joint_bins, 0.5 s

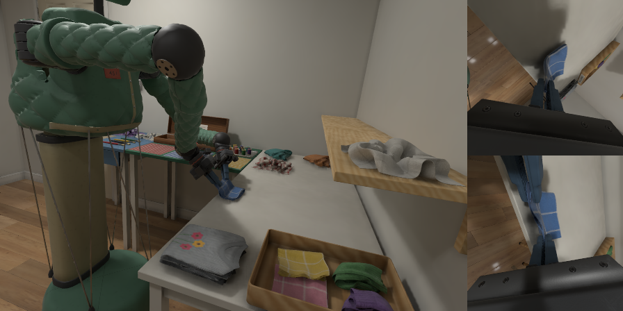R joints 91 11 -134 123 -161 76 49, 587 64 829, 69 14 -71, 72 -5 69, 3. L joints 7 48 -33 126 -126 50 94, 588 150 831, 39 -64 -66, 60 -37 71, 8. Torso joints 754. Base. Camera 931 -849 1213, -29 92 -25, 94 32 8

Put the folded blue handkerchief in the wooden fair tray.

150 139 136 126 150 106 112 0 162 121 125 121 144 157 137 14 129 128 128 128
